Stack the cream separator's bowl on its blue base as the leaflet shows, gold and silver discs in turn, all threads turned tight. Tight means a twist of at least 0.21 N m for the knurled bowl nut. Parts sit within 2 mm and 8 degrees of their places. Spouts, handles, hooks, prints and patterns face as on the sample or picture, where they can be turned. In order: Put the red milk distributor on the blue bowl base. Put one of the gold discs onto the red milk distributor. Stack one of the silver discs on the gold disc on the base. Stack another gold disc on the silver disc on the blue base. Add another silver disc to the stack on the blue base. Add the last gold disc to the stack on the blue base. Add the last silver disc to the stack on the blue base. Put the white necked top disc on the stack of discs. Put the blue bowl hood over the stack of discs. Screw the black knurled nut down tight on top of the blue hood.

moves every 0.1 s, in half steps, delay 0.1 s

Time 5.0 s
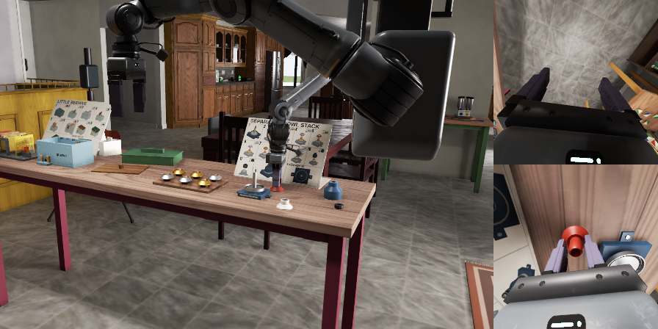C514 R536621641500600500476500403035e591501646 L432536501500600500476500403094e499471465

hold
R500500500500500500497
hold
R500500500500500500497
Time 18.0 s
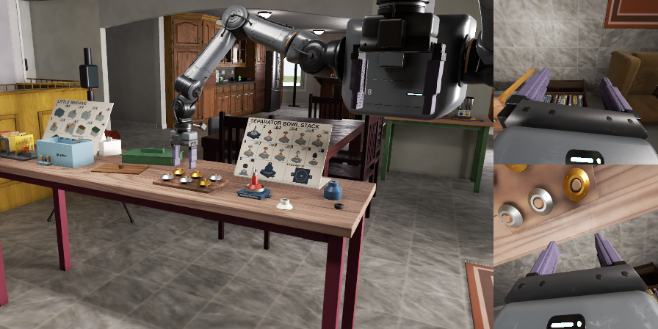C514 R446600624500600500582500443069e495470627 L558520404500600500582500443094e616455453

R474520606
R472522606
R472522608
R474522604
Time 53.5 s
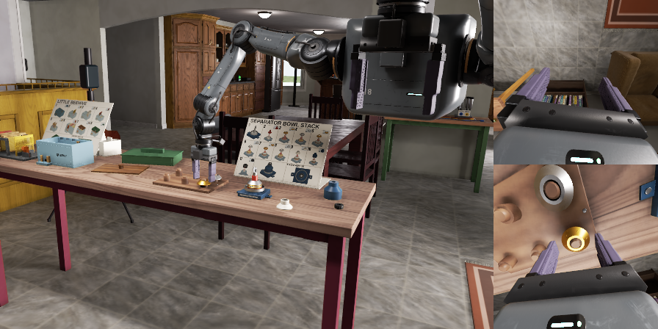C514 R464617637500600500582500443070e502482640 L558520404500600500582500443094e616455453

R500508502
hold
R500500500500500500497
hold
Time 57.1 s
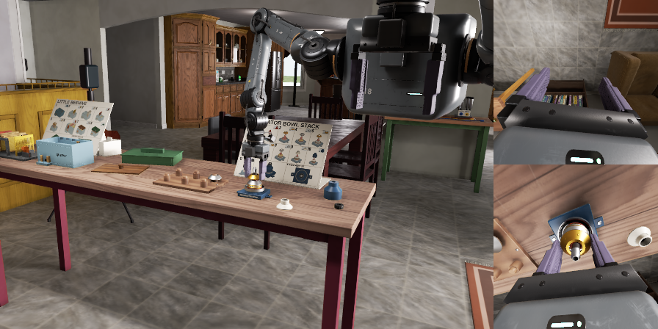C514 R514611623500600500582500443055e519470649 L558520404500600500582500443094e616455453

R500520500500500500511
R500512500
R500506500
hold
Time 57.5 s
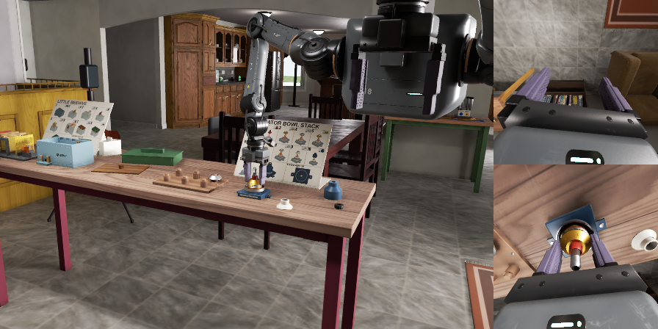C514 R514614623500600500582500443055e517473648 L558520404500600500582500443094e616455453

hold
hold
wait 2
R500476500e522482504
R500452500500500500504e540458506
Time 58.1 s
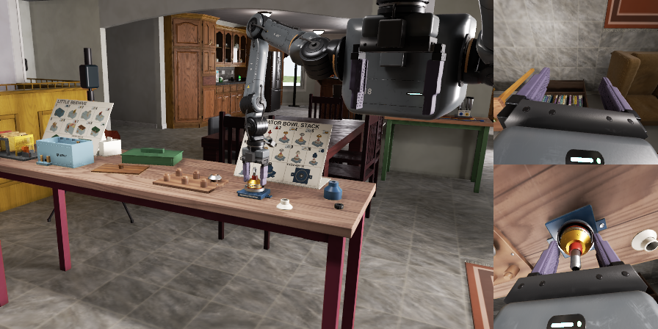C514 R514612623500600500582500443066e519471649 L558520404500600500582500443094e616455453

R500428502e552436499
R500416500e559424489
R496418504e558428483
R491434509
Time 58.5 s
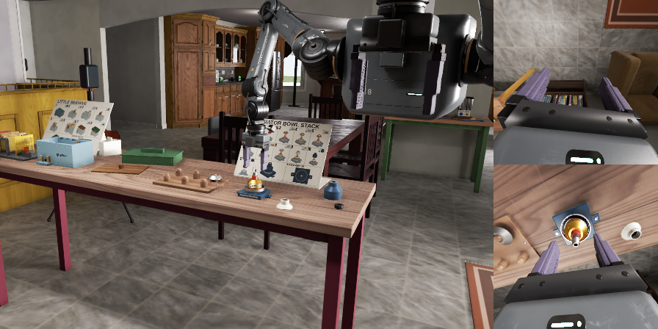C514 R513597623500600500582500443069e528460648 L558520404500600500582500443094e616455453

R476462522
R459490534
R444512545
R433526554
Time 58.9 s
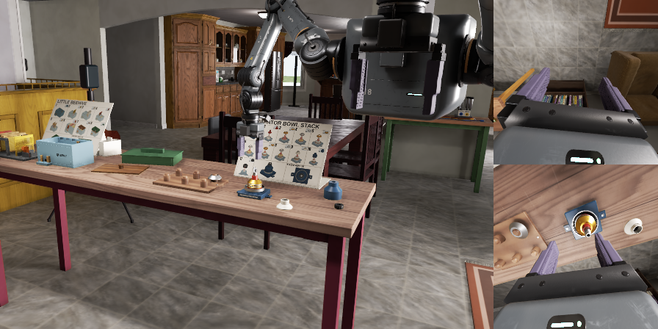C514 R507591629500600500582500443070e534452646 L558520404500600500582500443094e616455453

R428534560
R424534563
R424534563
R426536563
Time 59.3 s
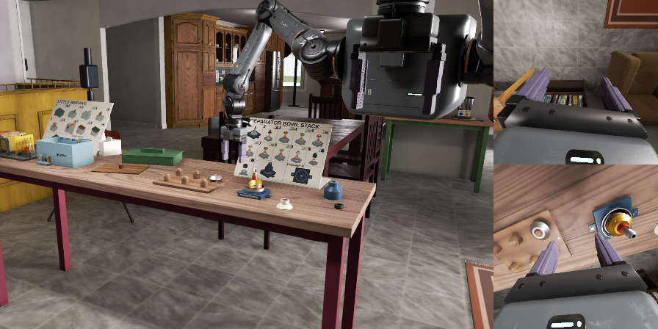C514 R488599644501600499582499443070e523462647 L558520404500600500582500443094e616455453

R430540558
R439542551
R454540538
R470532525
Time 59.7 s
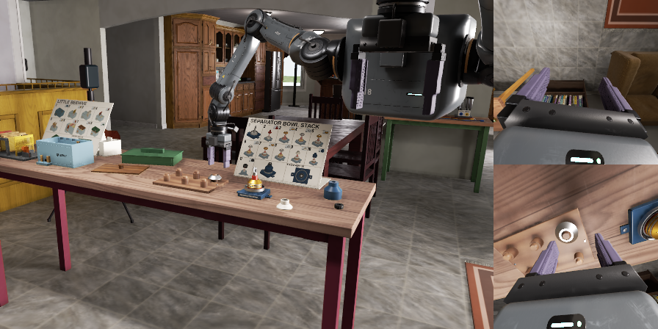C514 R475608655501600500582499443070e513473646 L558520404500600500582500443094e616455453

R485516513
hold
hold
hold
R500522500
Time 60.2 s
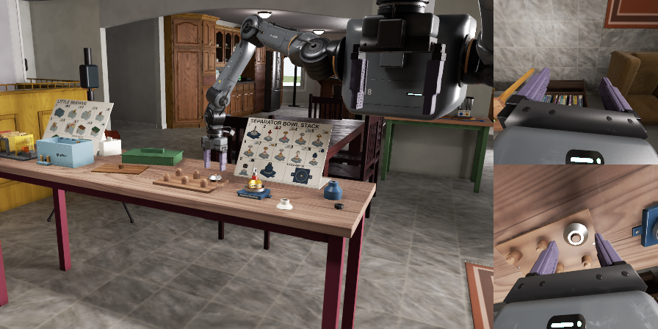C514 R473610657500600500582499443070e512475646 L558520404500600500582500443094e616455453

R500544500e484536501
R500546498
R500536500500500500497
R500520502
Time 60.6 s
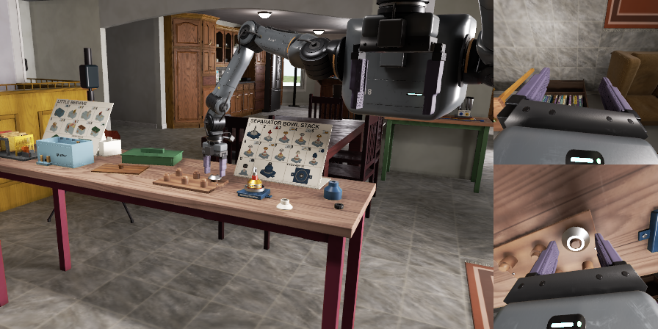C514 R473617657500600500582499443070e509481645 L558520404500600500582500443094e616455453

R500508500
hold
hold
R500500500500500500497
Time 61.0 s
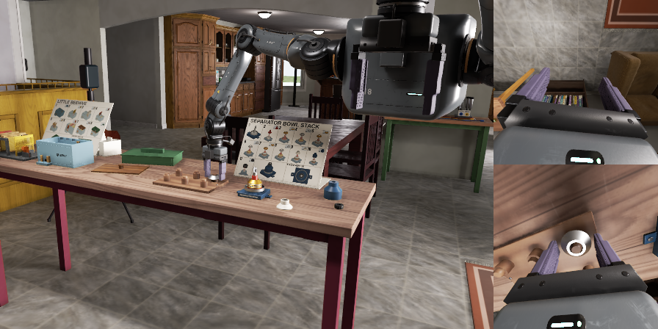C514 R473620657500600500582500443067e507483645 L558520404500600500582500443094e616455453

hold
R500500500500500500497
hold
R500500500500500500497
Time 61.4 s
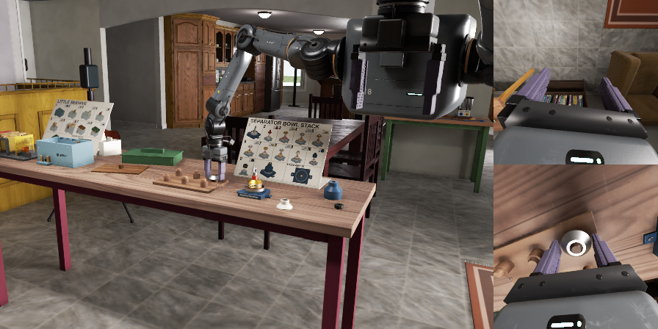C514 R473620657500600500582500443061e507483645 L558520404500600500582500443094e616455453

hold
R500500500500500500497
hold
R500496500500500500497
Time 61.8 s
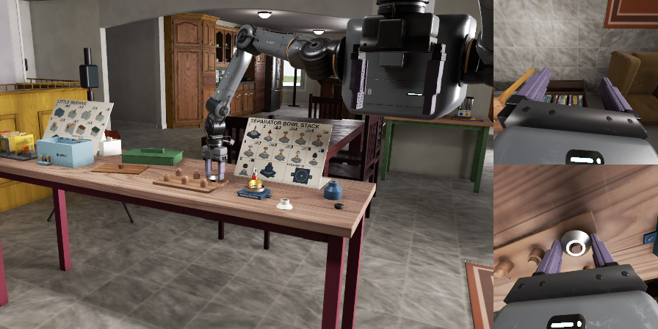C514 R473620657500600500582500443055e507483645 L558520404500600500582500443094e616455453

R500476500
R500450500
R504424496500500500497
R513412489
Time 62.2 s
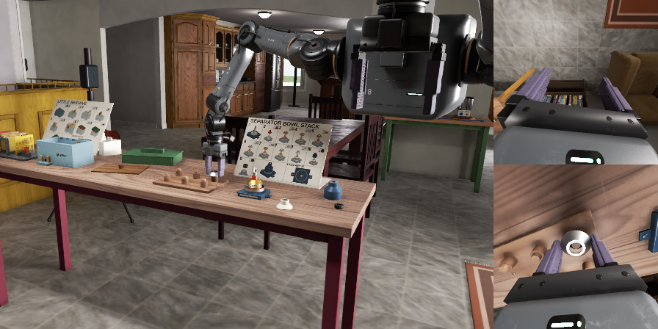C514 R473612657500600500582500443055e512475646 L558520404500600500582500443094e616455453

R537424471
R559444451
R576468435
R583484429500500500500e542468504
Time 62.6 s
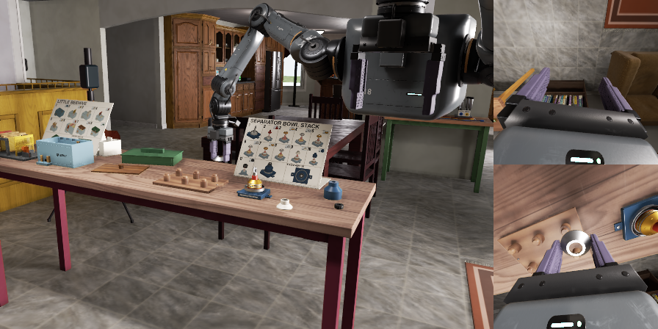C514 R481598651500600500582500443054e521464646 L558520404500600500582500443094e616455453

R585494429e536478505
R585498429e528484503
R583500431e520488502
R576502437e514494503
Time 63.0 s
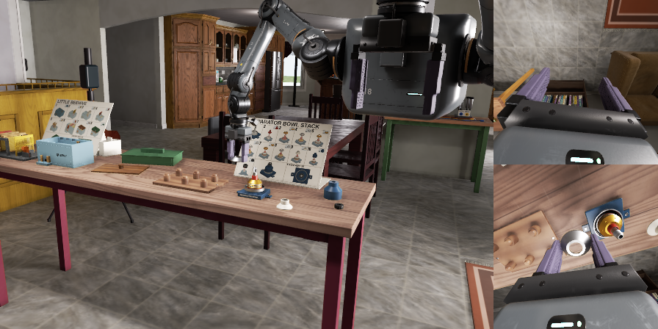C514 R499596635500600500582500443054e529458647 L558520404500600500582500443094e616455453

R559500449
R544500464
R522500482
hold
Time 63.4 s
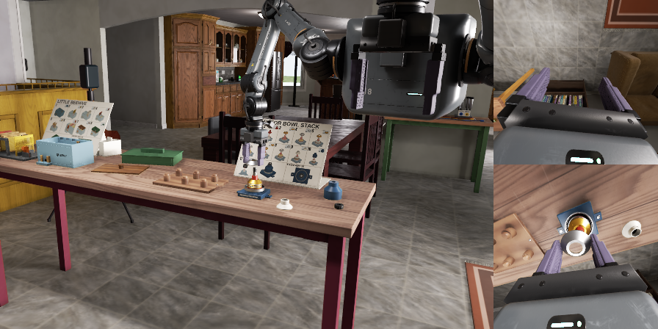C514 R513596624500600500582500443054e531457647 L558520404500600500582500443094e616455453

R500500500
hold
R500504500
R500518502
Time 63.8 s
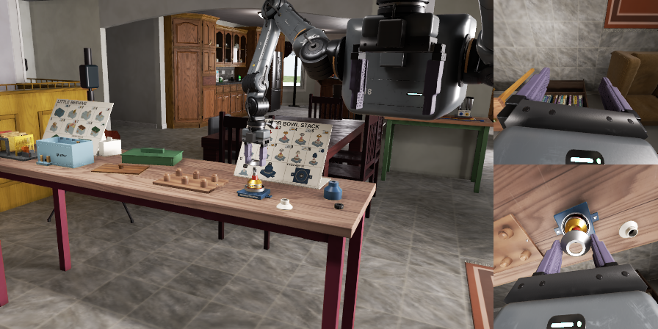C514 R514596623500600500582500443054e530457647 L558520404500600500582500443094e616455453

R502534502
R502548502
R500554500
R500548500
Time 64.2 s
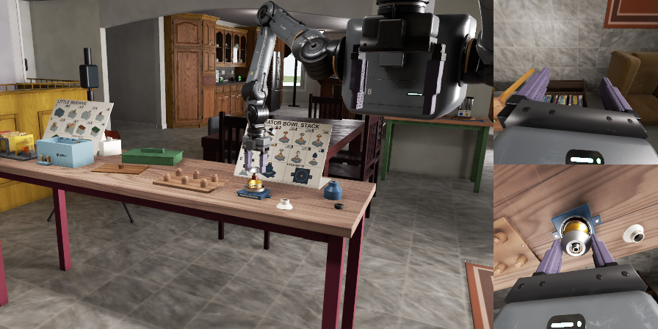C514 R514606624500600500582500443054e523465649 L558520404500600500582500443094e616455453

R500536500
R500526500
R500518500500500500511
R500510500
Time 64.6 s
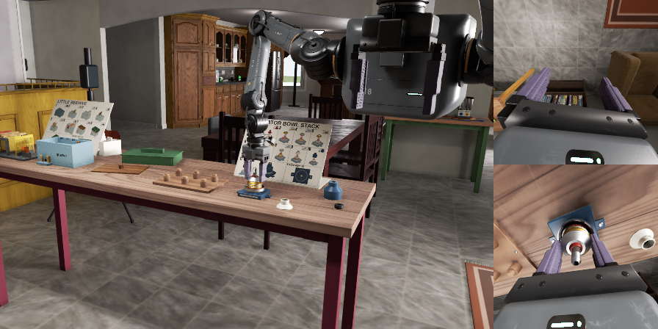C514 R514612624500600500582500443054e519471649 L558520404500600500582500443094e616455453

R500504500
hold
hold
hold
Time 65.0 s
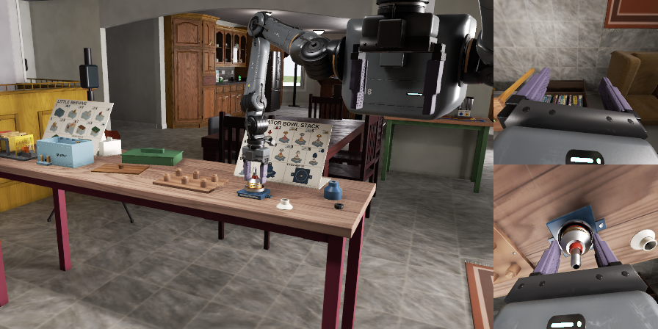C514 R514613624500600500582500443066e518472649 L558520404500600500582500443094e616455453

hold
hold
R500480500e520484504
R500458500e534466503
R500440502e542448498
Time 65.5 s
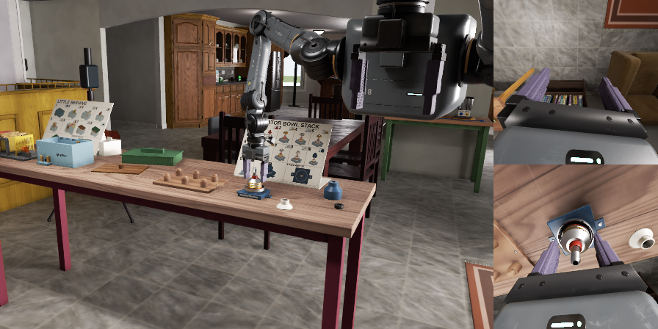C514 R514610624500600500582500443065e520470649 L558520404500600500582500443094e616455453

R500434500e545440492
R500442500e541448490
R500458500e531462491
R500478500e516482495
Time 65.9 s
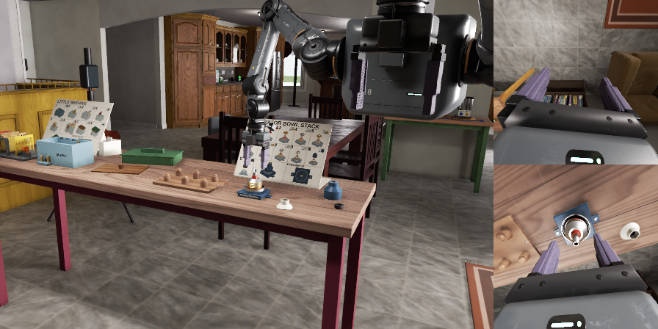C514 R514597624500600500582500443065e529459648 L558520404500600500582500443094e616455453

hold
hold
hold
hold
B501506496
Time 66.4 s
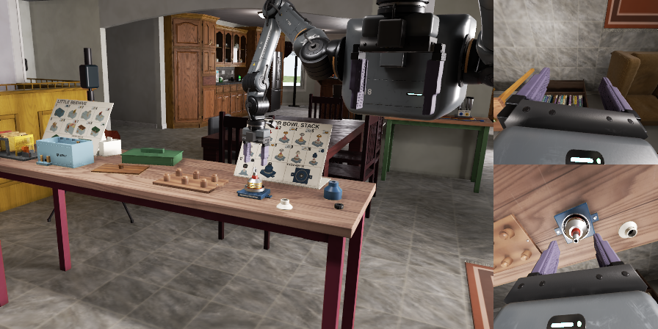C514 R514595624500600500582500443065e531456647 L558520404500600500582500443094e616455453

B503517489
B506529482
B508539476
B510548470
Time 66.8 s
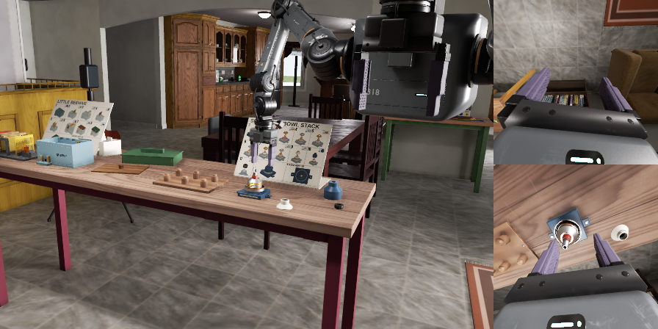C514 R525595621500600500579500439065e544456643 L558520399500600500579500439094e618455445

B511555466
B513560462
R500500498 B514562461
B514562461
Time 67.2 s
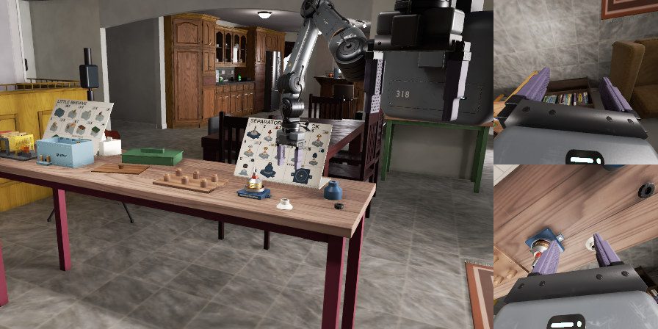C514 R548595612500600500573500431065e565456635 L559520388500600500573500431094e623455431

B513560462
B512556464
B511550468
B509542473
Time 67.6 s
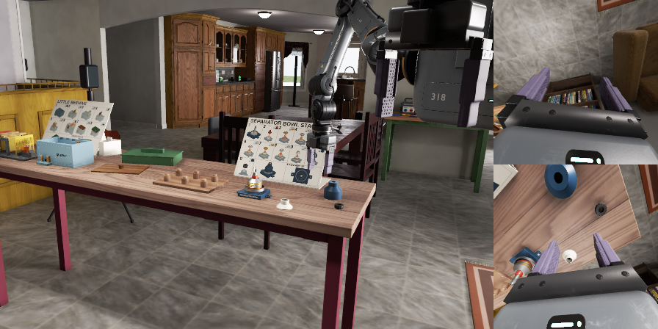C514 R572595599500600500565500424065e593456620 L558520376500600500564500424094e626455410

B506532480
B504520487
B502509494
hold
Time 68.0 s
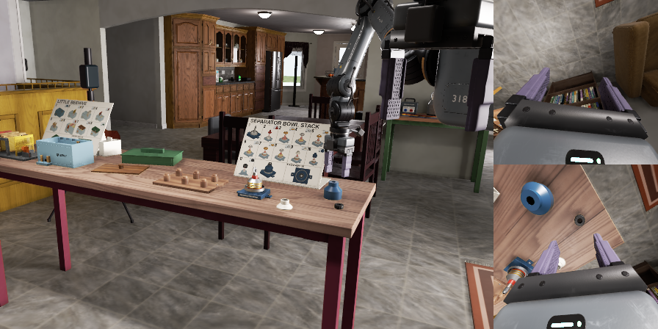C514 R584595592500600500560500420065e608456610 L557520370500600500560500420094e627455399

hold
hold
hold
R478510498
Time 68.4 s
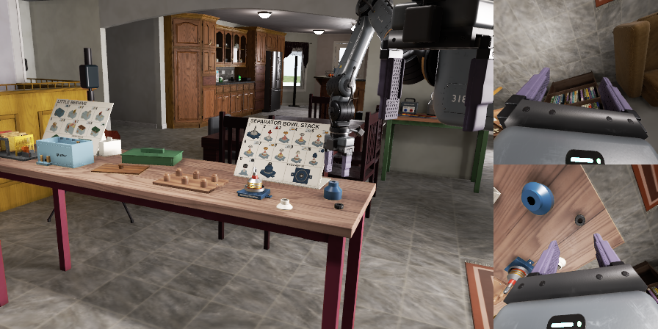C514 R584595593500600500560500420065e608456610 L557520370500600500560500420094e627455399

R452520498500500500497
R424530497
R408538496
R398542495
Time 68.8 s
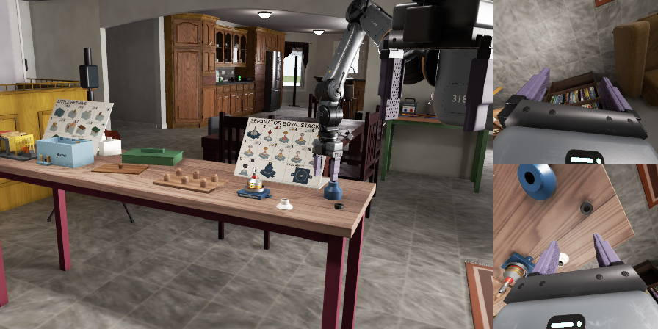C514 R571600592500600500560500420065e600462612 L557520370500600500560500420094e627455399

R396542494
R400540495500500500497
R406538495
R426530497502500502497
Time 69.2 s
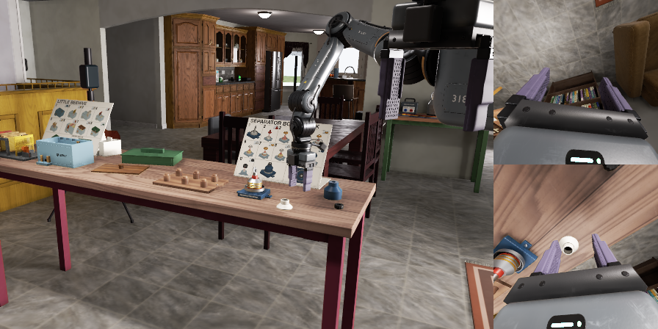C514 R547611591501600499560499420059e581478612 L557520370500600500560500420094e627455399

R448522497
R474512500500500500497
hold
R500498502500500500497
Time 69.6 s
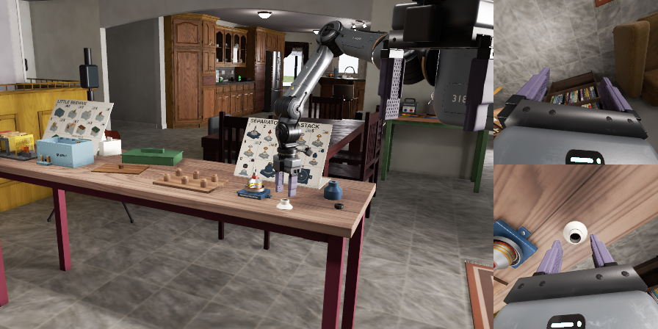C514 R540614590500600500560499420053e577482611 L557520370500600500560500420094e627455399

R502500500
R500504500500500500497
R502518500
R502534500
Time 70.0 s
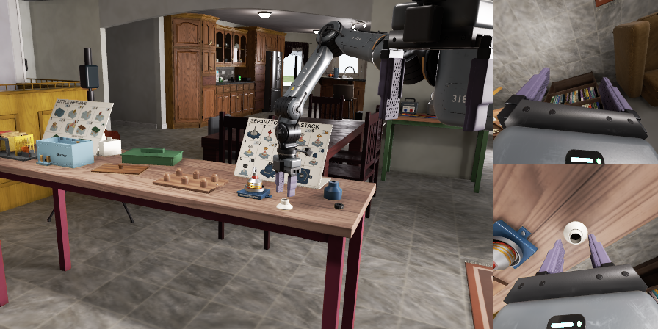C514 R540614590500600500560499420047e577482611 L557520370500600500560500420094e627455399

R500536500
R500528500500500500497
R500518500
R500508500502500500497
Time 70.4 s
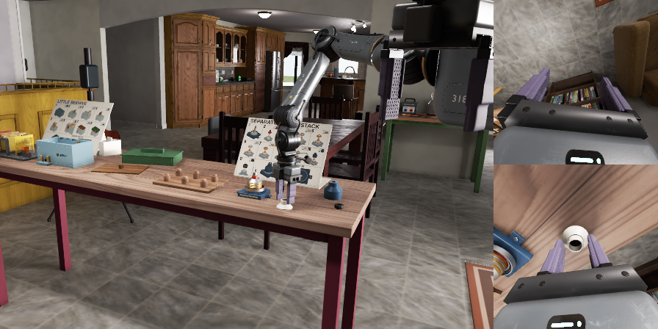C514 R540622590501600500560499420044e573487610 L557520370500600500560500420094e627455399

hold
R500500500500500500497
hold
R500500500500500500497
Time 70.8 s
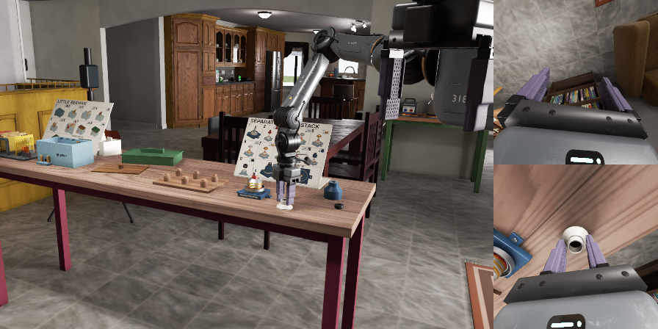C514 R540622590500600500560500420038e572487610 L557520370500600500560500420094e627455399

hold
R500500500500500500497
hold
R500500500500500500497
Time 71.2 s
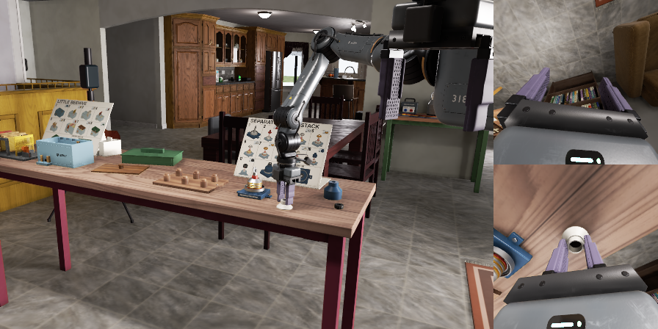C514 R540622590500600500560500420032e572487610 L557520370500600500560500420094e627455399

hold
R500500500500500500497
hold
R500500500500500500497
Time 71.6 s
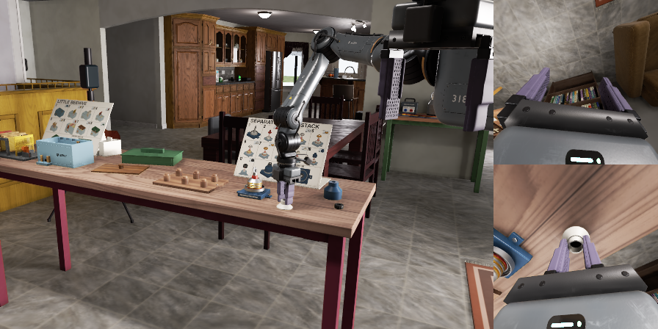C514 R540622590500600500560500420028e572487610 L557520370500600500560500420094e627455399

R500494500
R500472500e519484508
R498448504e531474511
R486428519
R473416534
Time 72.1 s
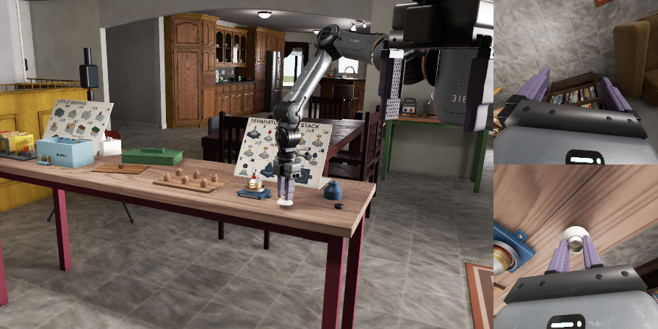C514 R540616591500600500560500420028e576484611 L557520370500600500560500420094e627455399

R459420550
R450430564
R443440573
R441450577
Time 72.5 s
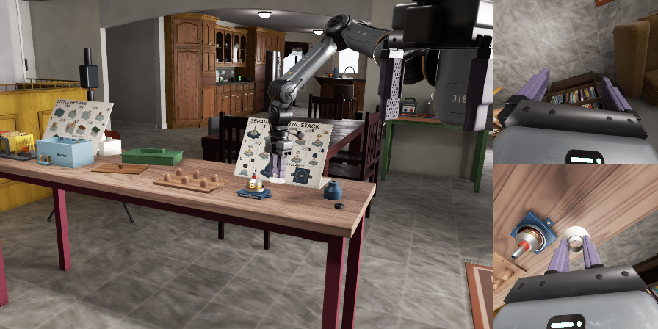C514 R531599601500600500560500420028e583476612 L557520370500600500560500420094e627455399

R439472577
R441492575
R452500560
R466500541
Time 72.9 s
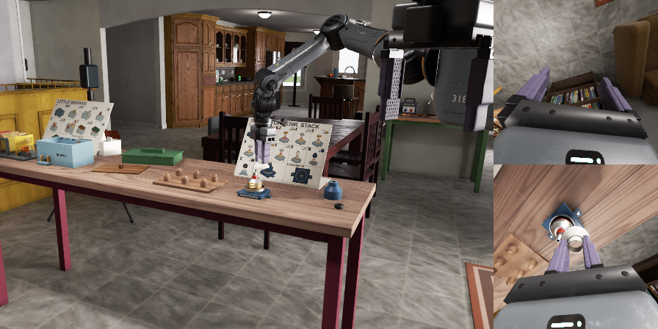C514 R517592619501600500560499420028e576479610 L557520370500600500560500420094e627455399

R484500521
hold
hold
R500500500
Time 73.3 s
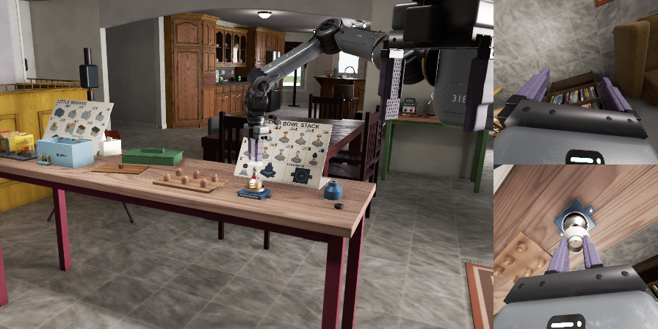C514 R514592623501600500560500420028e575480610 L557520370500600500560500420094e627455399

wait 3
R498500502
hold
hold
R500504498
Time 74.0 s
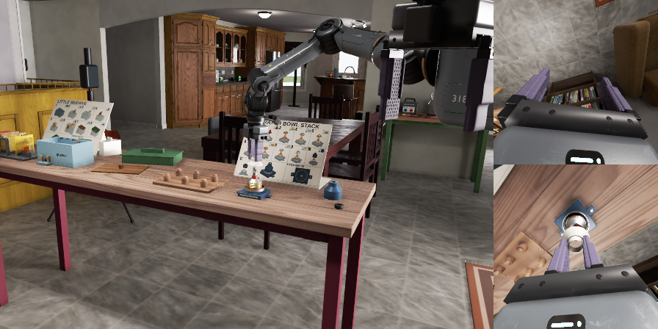C514 R513592623500600500560500420028e575480610 L557520370500600500560500420094e627455399

R500526500
R502548500
R502558500
R500556500
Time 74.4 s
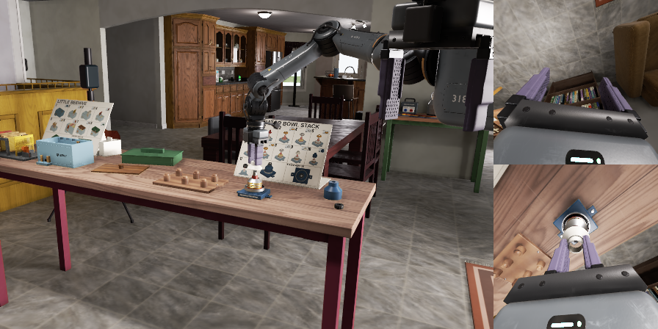C514 R514597623501600500560500420028e573483609 L557520370500600500560500420094e627455399

R500546500
R500532500500500502510
R500514500
R500504500500500500500
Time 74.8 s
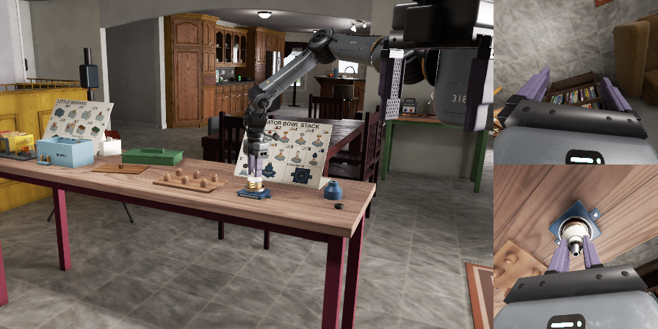C514 R514607623500600500560500420028e570488608 L557520370500600500560500420094e627455399

R500502500
hold
hold
hold
